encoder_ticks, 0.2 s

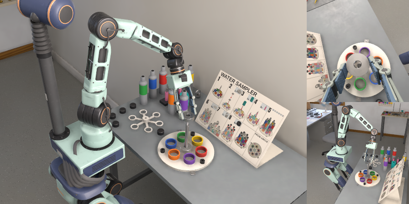R joints -26 10 -35 118 -27 57 105, 396 -173 232, -7 -46 -88, -99 15 0, 55. Torso joints 293. Base. Camera -561 -1100 1264, 51 62 -59, 77 -64 0
1753,2162,1645,3391,1744,2692,3240,55,293,0,0,2048

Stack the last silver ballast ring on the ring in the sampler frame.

1757,2183,1647,3407,1746,2658,3251,45,293,0,0,2048
